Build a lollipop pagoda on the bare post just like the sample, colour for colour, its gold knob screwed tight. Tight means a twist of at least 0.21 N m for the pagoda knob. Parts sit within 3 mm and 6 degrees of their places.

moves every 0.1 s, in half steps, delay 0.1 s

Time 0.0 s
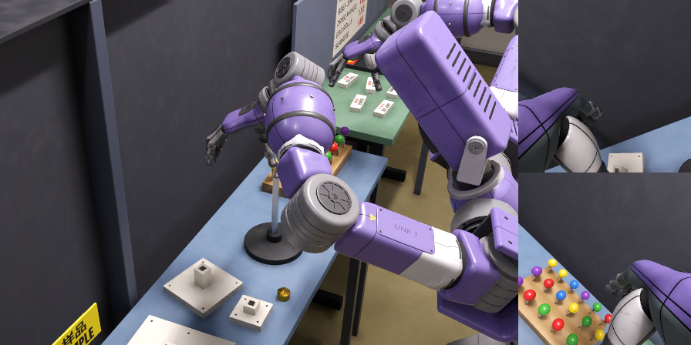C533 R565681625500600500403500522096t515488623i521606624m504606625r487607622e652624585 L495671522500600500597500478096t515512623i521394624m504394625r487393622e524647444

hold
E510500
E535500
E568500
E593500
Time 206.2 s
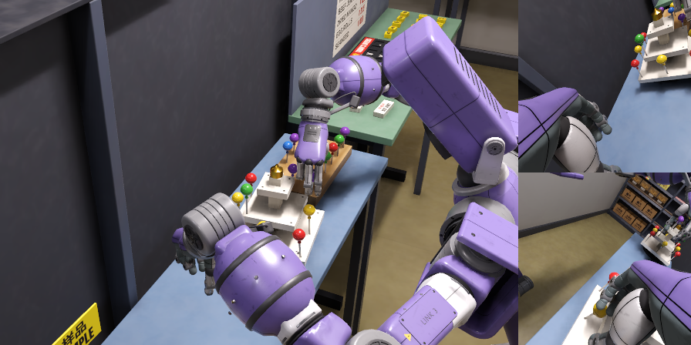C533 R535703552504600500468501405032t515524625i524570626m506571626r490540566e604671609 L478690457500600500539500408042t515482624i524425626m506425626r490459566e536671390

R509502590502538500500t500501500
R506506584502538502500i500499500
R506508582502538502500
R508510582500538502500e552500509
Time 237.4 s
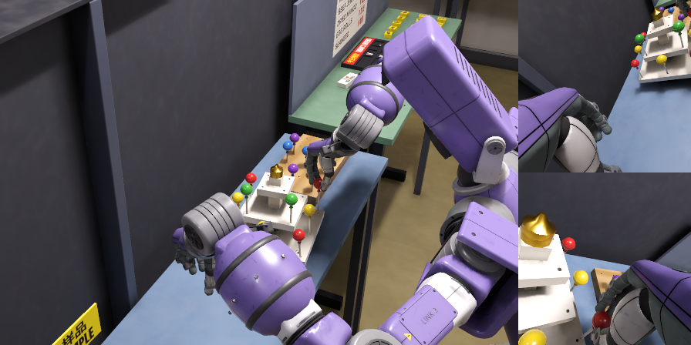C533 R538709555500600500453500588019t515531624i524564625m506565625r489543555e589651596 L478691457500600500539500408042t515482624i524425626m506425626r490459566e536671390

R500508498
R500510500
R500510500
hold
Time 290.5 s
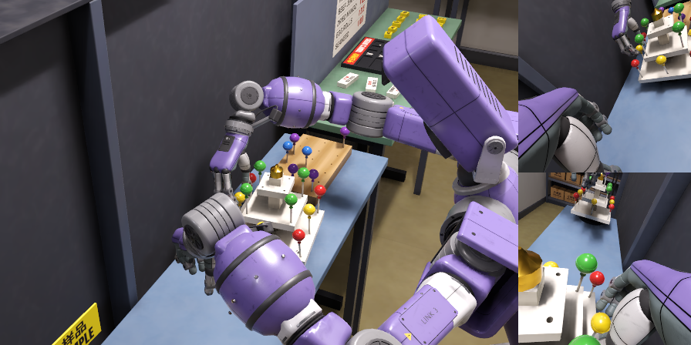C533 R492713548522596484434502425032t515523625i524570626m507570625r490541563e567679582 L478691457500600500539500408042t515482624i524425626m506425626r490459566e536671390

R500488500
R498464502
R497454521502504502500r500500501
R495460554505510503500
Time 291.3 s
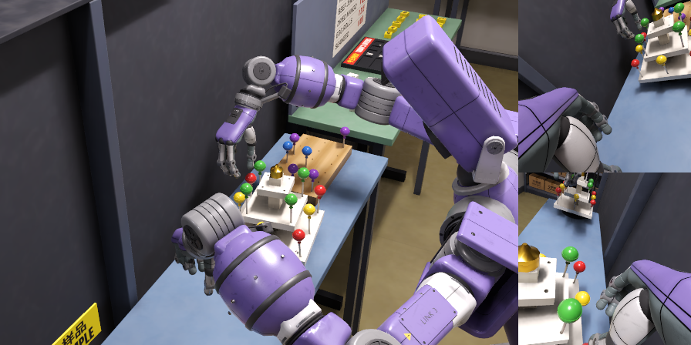C533 R497703568514598488422503437031t515524625i524570626m507570625r490540566e579674594 L478691458500600500539500408042t515482624i524425626m506425626r490459566e536671390

R582498575512530510500
R583504571512530510500
R585514569512528508500e617506553
R584528567510526509500e613508542
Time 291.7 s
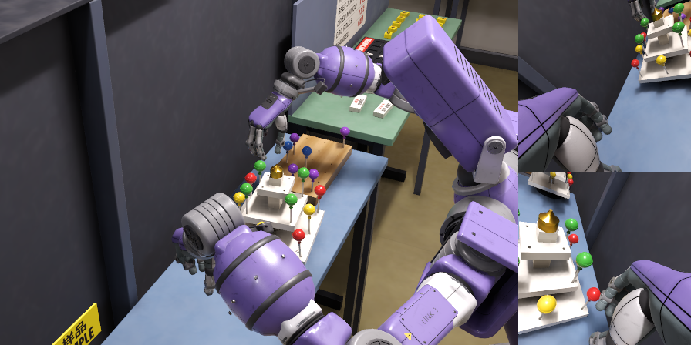C533 R515704584504600495410502456029t515525625i524568626m507569625r490540566e603675609 L478691457500600500539500408042t515482624i524425626m506425626r490459566e536671390

R568544555507522507500e600516528
R547558541507518505500
R526552524504512501500
R510528509
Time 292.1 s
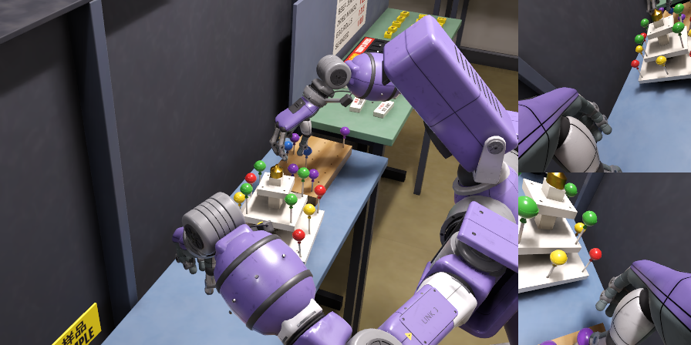C533 R525714593500600499405500468029t515525625i524568626m507569625r490540566e619679613 L478691458500600500539500408042t515482624i524425626m506425626r490459566e536671390

hold
R500500500
hold
R500504500
R502514500
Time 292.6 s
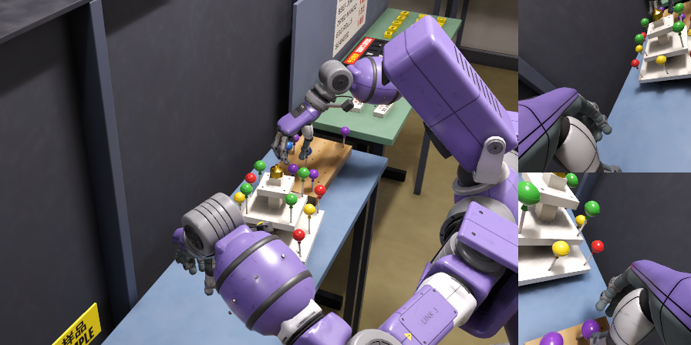C533 R526715593500600500405500469029t515525625i524568626m507569625r490540566e620679613 L478691457500600500539500408042t515482624i524425626m506425626r490459566e536671390

R502524500
R502530502
R500528500
R500522500
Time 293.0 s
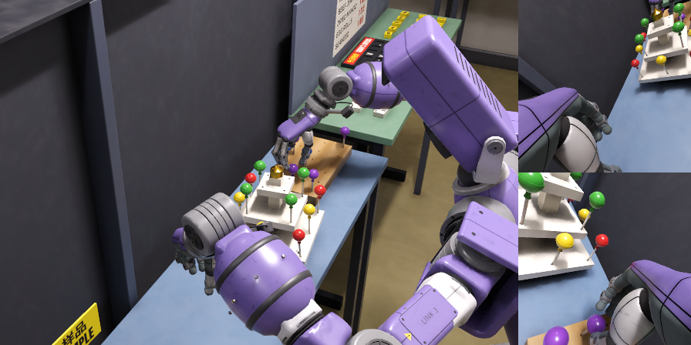C533 R526721593500600499405500469029t515525625i524568626m507569625r490540566e621681613 L478691457500600500539500408042t515482624i524425626m506425626r490459566e536671390

R500512500502500502500t500506500i500493500m500495500
R500508500
Rt500506500i500493500m500495500
Rt500500499i500498499m500494499
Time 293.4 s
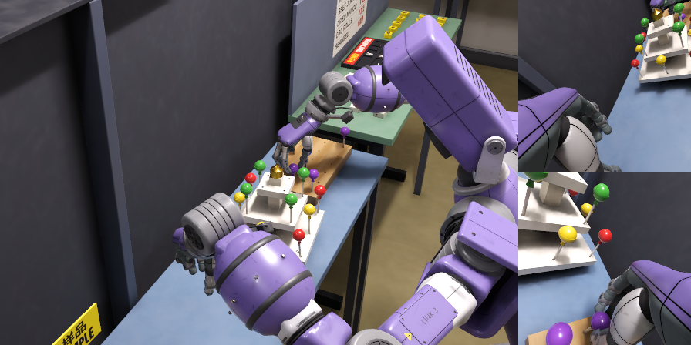C533 R526723593500600500405500469021t515529625i524563626m507565626r490540566e621682613 L478691457500600500539500408042t515482624i524425626m506425626r490459566e536671390

Rt500503499i499496499m500499500
Rt501509498i499495499m500498499r500500499
Rt501513497i499493499m499497499r500500497
Ri499494498m499496498
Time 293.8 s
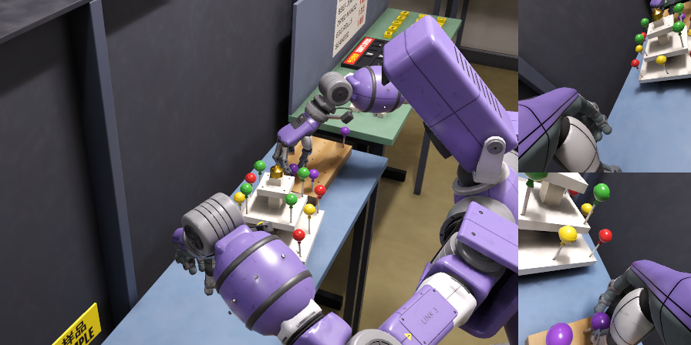C533 R526723593500600500405500469019t515529625i524563626m507564625r490540565e621682613 L478691457500600500539500408042t515482624i524425626m506425626r490459566e536671390

Ri499493498r500500497
Rr500500497
hold
R500486500r500500497
R500462500
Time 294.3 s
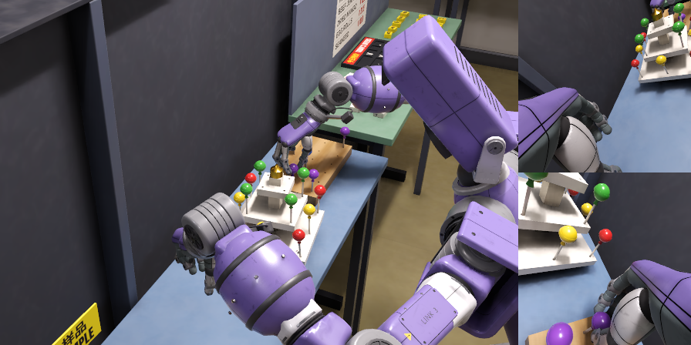C533 R526723593500600500405500469018t514530625i525562626m506563625r490540561e621682613 L478691457500600500539500408042t515482624i524425626m506425626r490459566e536671390

R500434498r500501497
R499410496e486464498
R501396492e481456497
R502392486r500501498e479458495
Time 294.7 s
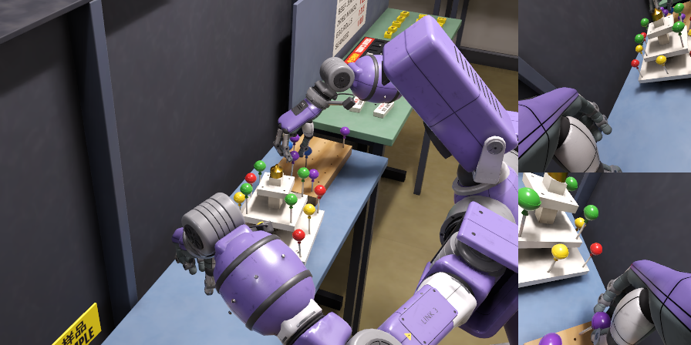C533 R526708593499600501405500468018t514530625i525562626m506563625r490541558e619675613 L478690458500600500539500408042t515482624i524425626m506425626r490459566e536671390

R501398471e475460494
R500406455e472458491
R501426445r500501499
R501454445
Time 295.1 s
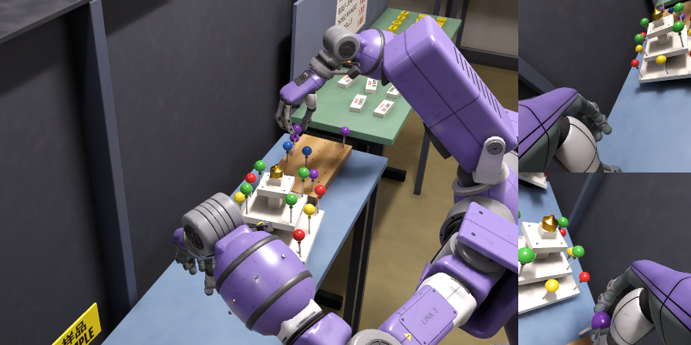C533 R526687586499600501405500469018t514530625i525562626m506563625r490542556e614667611 L478690457500600500539500408042t515482624i524425626m506425626r490459566e536671390

R501472447498500498500
R501466447
R501466445
R501474449
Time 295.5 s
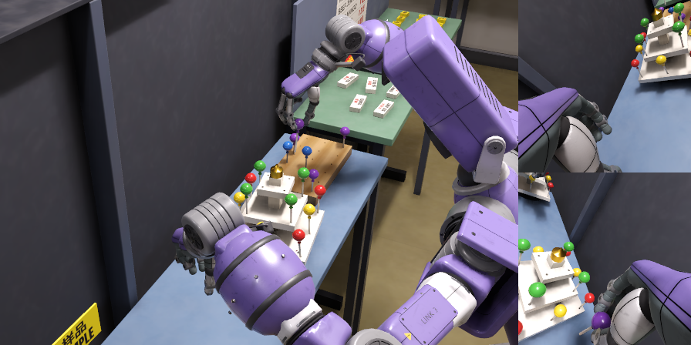C533 R526680575500600500405500469018t514530625i525562626m506563625r490543555e609664609 L478691458500600500539500408042t515482624i524425626m506425626r490459566e536671390

R501486461
R501494482
hold
hold
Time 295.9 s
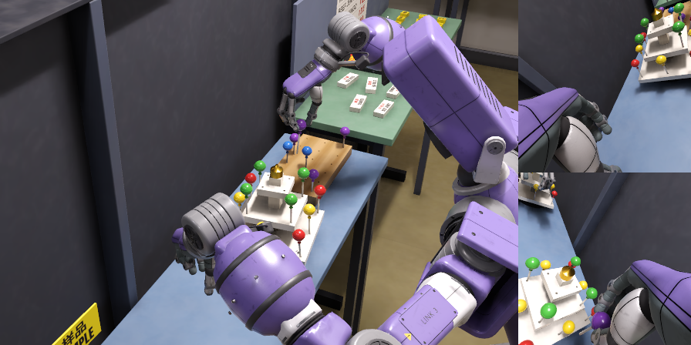C533 R527677568500600500405500469018t514530625i525562626m506563625r490543555e607662609 L478691457500600500539500408042t515482624i524425626m506425626r490459566e536671390

R497494492
R495488481
R492492465
R488502453e478484488
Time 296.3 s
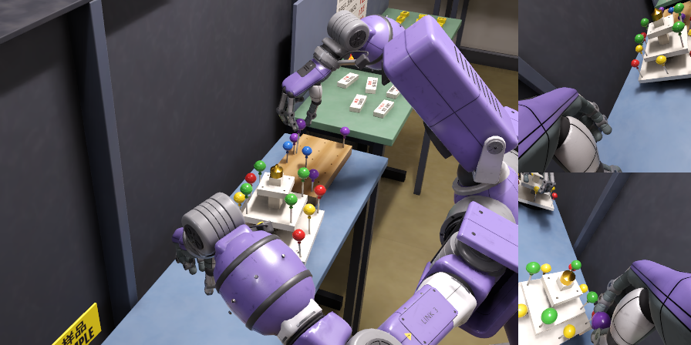C533 R526675564500600500405500469018t514530625i525562626m506563625r490543555e605661607 L478691457500600500539500408042t515482624i524425626m506425626r490459566e536671390

R487504447
R487500445
R487498447i498493497
R488502451
